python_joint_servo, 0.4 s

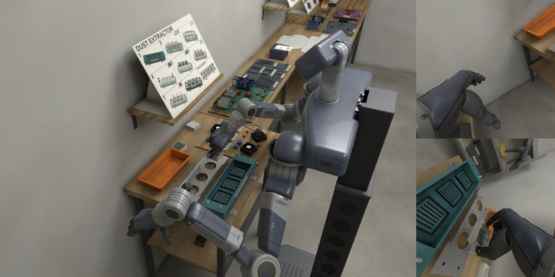R joints 48 50 -81 116 52 -68 -37, 443 -48 107, 47 -4 -88, 8 100 0, 34, tips 15 12 124, 14 78 125, 7 45 62, -10 43 56, -22 42 51. L joints 89 54 -54 101 61 -89 -10, 416 467 153, 0 0 -100, -100 0 0, 96, tips 15 12 123, 21 -106 124, 4 -106 125, -13 -107 122, -28 -104 102. Torso joints 551. Base. Camera -69 1030 1064, 36 -72 -59, -90 -45 -1
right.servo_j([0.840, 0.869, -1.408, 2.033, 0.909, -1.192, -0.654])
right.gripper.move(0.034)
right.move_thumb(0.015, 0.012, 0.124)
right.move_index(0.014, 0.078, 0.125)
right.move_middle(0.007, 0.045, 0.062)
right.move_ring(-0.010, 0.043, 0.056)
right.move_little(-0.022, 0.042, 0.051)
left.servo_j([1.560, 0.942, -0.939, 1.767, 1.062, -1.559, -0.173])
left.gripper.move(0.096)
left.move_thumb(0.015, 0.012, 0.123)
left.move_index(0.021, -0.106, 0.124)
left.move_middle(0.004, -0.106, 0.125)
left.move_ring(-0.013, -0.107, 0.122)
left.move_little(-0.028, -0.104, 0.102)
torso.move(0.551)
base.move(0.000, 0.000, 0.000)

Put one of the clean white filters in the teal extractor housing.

right.servo_j([0.731, 0.784, -1.545, 2.204, 0.666, -1.266, -0.424])
right.gripper.move(0.019)
right.move_thumb(0.016, 0.026, 0.123)
right.move_index(0.016, 0.064, 0.123)
right.move_ring(-0.010, 0.042, 0.056)
left.servo_j([1.561, 0.941, -0.940, 1.767, 1.061, -1.558, -0.173])
